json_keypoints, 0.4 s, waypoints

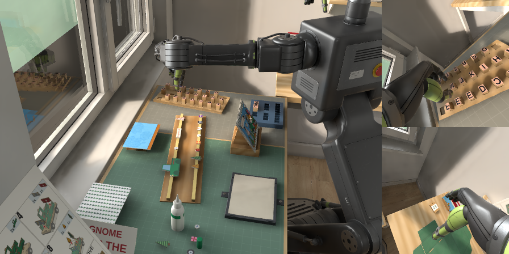R 448 -203 363, 0 0 -100, 100 0 0, 96, tips 15 -12 123, 21 106 124, 4 106 125, -13 107 122, -28 104 102. L 541 364 67, 0 0 -100, -74 68 0, 17, tips 15 -24 125, 15 -68 126, 6 -44 74, -10 -40 66, -21 -39 60. Base. Camera -885 923 853, 77 -33 -55, -39 -92 1
{"right": {"points": [448.7, -202.7, 483.5, 390.4, -202.8, 363.6, 506.4, -202.7, 363.3], "thumb": [14.9, -12.0, 123.1], "index": [21.1, 105.6, 124.2], "middle": [3.9, 106.3, 125.3], "ring": [-12.6, 106.7, 121.6], "little": [-28.2, 104.4, 102.2]}, "left": {"points": [540.6, 364.0, 186.6, 527.1, 376.4, 66.6, 554.0, 351.6, 66.6], "thumb": [15.0, -24.4, 124.8], "index": [15.1, -68.3, 125.5], "middle": [6.4, -43.8, 74.2], "ring": [-9.8, -40.4, 65.9], "little": [-20.9, -39.4, 59.7]}, "base": [0.0, 0.0, 0.000]}

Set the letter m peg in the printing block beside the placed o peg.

{"right": {"points": [448.2, -203.1, 483.6, 390.0, -203.0, 363.7, 506.0, -203.0, 363.5]}, "left": {"points": [540.5, 360.9, 165.1, 527.3, 374.0, 45.2, 554.2, 349.2, 45.1], "thumb": [15.1, -24.4, 124.7], "index": [14.9, -68.1, 125.5], "middle": [6.3, -43.9, 74.5], "ring": [-9.9, -40.4, 65.7], "little": [-20.6, -39.4, 59.9]}, "base": [0.1, 0.0, 0.000]}
